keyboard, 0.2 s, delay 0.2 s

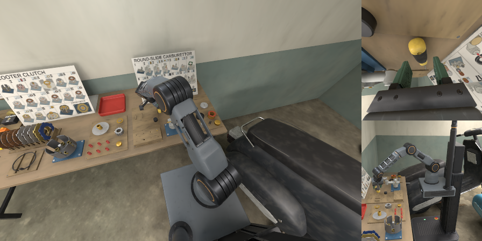R -125 602 573, 39 88 26, -57 0 82, 50. Base. Head -17 54. Camera 650, 0 80 59, 100 0 0

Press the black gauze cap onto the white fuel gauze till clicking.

> d2 f11
